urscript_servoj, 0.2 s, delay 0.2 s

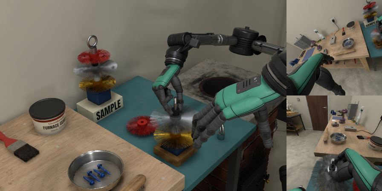R joints 104 39 -72 95 110 -64 19, 529 12 169, -38 37 -85, 70 71 0, 8, tips 15 31 124, 15 64 125, 7 45 62, -10 42 56, -22 42 51. L joints 168 83 -87 103 100 -116 23, 361 403 385, 0 0 -100, -100 0 0, 96, tips 15 12 123, 21 -106 124, 4 -106 125, -13 -107 122, -28 -104 102. Torso joints 132. Base. Camera 380 930 793, 22 -82 -52, -97 -23 -5
servoj([1.8077, 0.6834, -1.2512, 1.6512, 1.9182, -1.1181, 0.3240]) # right
rq_move(233) # right
set_thumb([0.015, 0.031, 0.124]) # right
set_index([0.015, 0.064, 0.125]) # right
set_middle([0.007, 0.045, 0.062]) # right
set_ring([-0.010, 0.042, 0.056]) # right
set_little([-0.022, 0.042, 0.051]) # right
servoj([2.9248, 1.4435, -1.5194, 1.8046, 1.7478, -2.0163, 0.4050]) # left
rq_move(0) # left
set_thumb([0.015, 0.012, 0.123]) # left
set_index([0.021, -0.106, 0.124]) # left
set_middle([0.004, -0.106, 0.125]) # left
set_ring([-0.013, -0.107, 0.122]) # left
set_little([-0.028, -0.104, 0.102]) # left
set_torso([0.132])
set_base([0.000, 0.000, 0.0000])

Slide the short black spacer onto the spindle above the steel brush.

servoj([1.8074, 0.6826, -1.2514, 1.6499, 1.9176, -1.1181, 0.3228]) # right
rq_move(221) # right
set_thumb([0.015, 0.029, 0.124]) # right
set_index([0.015, 0.067, 0.126]) # right
set_ring([-0.011, 0.042, 0.056]) # right
set_little([-0.021, 0.041, 0.052]) # right
set_base([0.000, 0.000, -0.0001])
